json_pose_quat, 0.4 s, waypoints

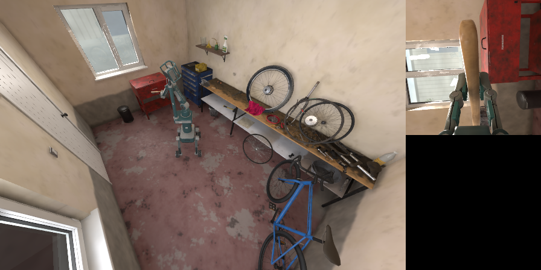R 425 420 1041, 97 24 -7, -6 -5 -100, 12. Base. Camera -1786 -221 2279, 68 -2 -74, -3 -100 0
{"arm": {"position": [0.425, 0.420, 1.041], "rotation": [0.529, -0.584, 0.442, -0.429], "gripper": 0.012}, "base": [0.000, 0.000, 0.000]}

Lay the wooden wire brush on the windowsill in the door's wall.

{"arm": {"position": [0.425, 0.419, 1.041], "rotation": [0.531, -0.583, 0.442, -0.427], "gripper": 0.000}, "base": [-0.088, 0.007, 0.188]}
